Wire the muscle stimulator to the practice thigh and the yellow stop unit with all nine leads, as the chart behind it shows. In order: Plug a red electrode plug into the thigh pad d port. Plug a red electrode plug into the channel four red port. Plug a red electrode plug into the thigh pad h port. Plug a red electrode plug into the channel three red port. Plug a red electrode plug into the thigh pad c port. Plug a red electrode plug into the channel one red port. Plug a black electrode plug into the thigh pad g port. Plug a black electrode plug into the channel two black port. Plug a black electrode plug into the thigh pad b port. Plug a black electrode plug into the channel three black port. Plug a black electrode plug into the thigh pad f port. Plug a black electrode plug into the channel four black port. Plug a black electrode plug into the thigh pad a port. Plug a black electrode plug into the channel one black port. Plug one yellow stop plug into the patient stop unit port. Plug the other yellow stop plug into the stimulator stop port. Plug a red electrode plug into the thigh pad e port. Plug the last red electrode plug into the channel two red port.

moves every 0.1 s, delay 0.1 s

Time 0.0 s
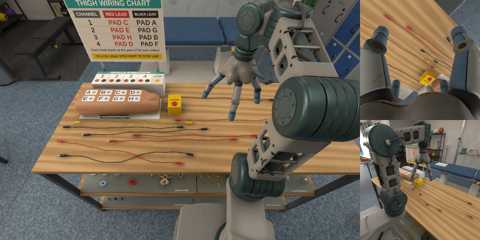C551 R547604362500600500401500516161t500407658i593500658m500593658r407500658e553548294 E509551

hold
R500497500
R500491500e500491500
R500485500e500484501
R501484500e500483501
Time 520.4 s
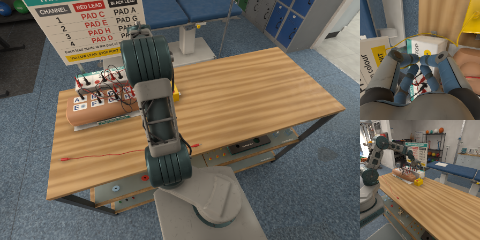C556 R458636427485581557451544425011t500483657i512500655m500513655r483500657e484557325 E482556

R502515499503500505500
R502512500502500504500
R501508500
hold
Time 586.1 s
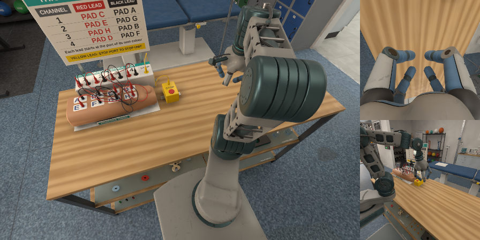C556 R552619384504597526546476585036t500472658i527500657m500527658r473500657e539548297 E482556

hold
hold
hold
hold
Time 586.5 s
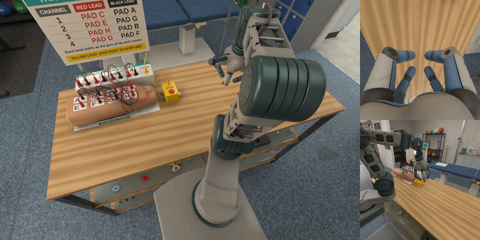C556 R552619384504597526546476585036t500472658i527500657m500527658r473500657e539548297 E482556

hold
hold
hold
hold
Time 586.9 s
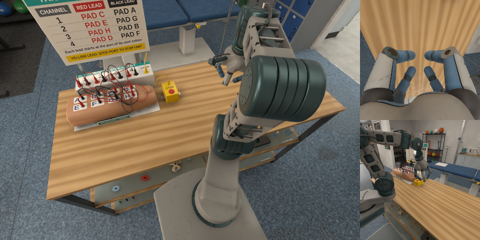C556 R552619384504597526546475585036t500472658i527500657m500527658r473500657e539548297 E482556

done
